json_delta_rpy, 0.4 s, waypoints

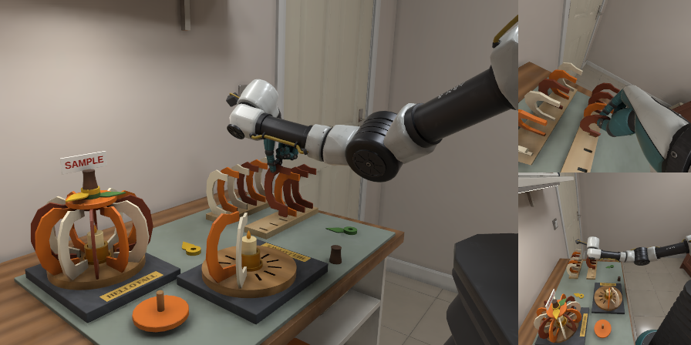R 415 -708 168, 11 -16 -98, -55 -83 7, 0, tips 15 39 125, 16 55 126, 7 43 70, -10 40 62, -21 39 56. Base. Camera 279 320 422, 17 -95 -25, -98 -17 1

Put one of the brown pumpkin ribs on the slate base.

{"arm": {"position": {"x": 26.7, "y": 55.4, "z": 23.0}, "rotation": {"roll": 0.0, "pitch": 0.1, "yaw": 9.2}, "thumb": {"thumb_x": 0.6, "thumb_y": 7.5, "thumb_z": -2.6}, "index": {"index_x": 1.1, "index_y": -8.5, "index_z": -2.8}, "middle": {"middle_x": 0.0, "middle_y": 0.0, "middle_z": -3.0}, "ring": {"ring_x": 0.0, "ring_y": 0.5, "ring_z": -2.7}, "little": {"little_x": 0.1, "little_y": 1.0, "little_z": -2.3}}, "base": {"forward": 0.1, "left": 0.1, "turn_left": 0.0}}
